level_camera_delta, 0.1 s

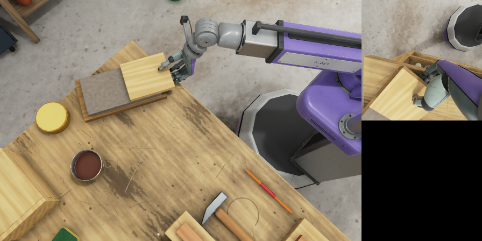R -44 941 464, -85 45 -29, 42 89 14, 44, tips 15 20 122, 21 81 123, 4 76 123, -12 75 120, -28 85 105. Camera 999, 1 96 29, 100 -1 0

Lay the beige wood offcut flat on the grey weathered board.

R519499506501498498495t500502500i500495500m500498500r500498500l500497501
